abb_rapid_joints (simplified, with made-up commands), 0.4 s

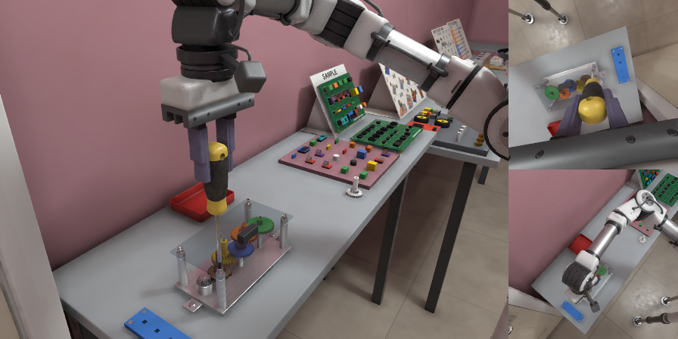R joints -19 112 -80 93 -66 99 102, 413 471 1054, -1 -1 -100, -25 97 -1, 31. Torso joints 590. Base. Camera 12 692 1275, 73 -52 -44, -58 -82 1
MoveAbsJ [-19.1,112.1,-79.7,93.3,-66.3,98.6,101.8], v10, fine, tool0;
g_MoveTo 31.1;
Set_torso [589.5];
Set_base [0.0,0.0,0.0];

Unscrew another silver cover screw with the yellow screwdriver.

MoveAbsJ [-21.0,106.9,-75.6,92.5,-70.9,104.0,47.0], v60, fine, tool0;
g_MoveTo 21.6;
